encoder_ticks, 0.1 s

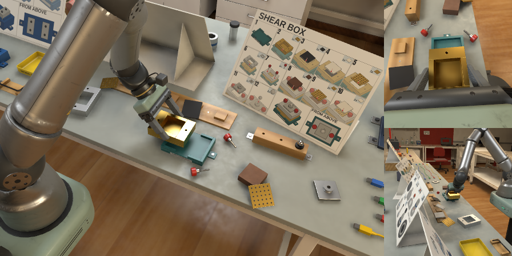R joints 38 36 42 130 -81 65 -25, 424 -151 63, 1 -64 -77, -100 -2 0, 84. Torso joints 530. Base. Camera -204 -481 802, 63 27 -73, 43 -90 5
2479,2461,2531,3530,1122,2783,1763,84,530,0,0,2048

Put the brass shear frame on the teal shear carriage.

2480,2456,2537,3532,1125,2787,1765,74,530,0,0,2048
